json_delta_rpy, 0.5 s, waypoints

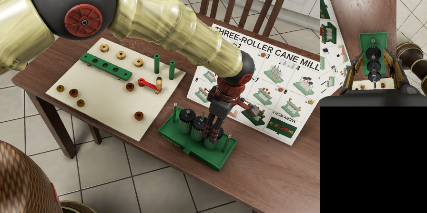R 725 -45 133, 0 0 -100, -88 -48 0, 66. Camera 356 -373 898, 26 51 -82, 90 -44 1

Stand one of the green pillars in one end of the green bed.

{"arm": {"position": {"x": 3.2, "y": 54.0, "z": 83.6}}}
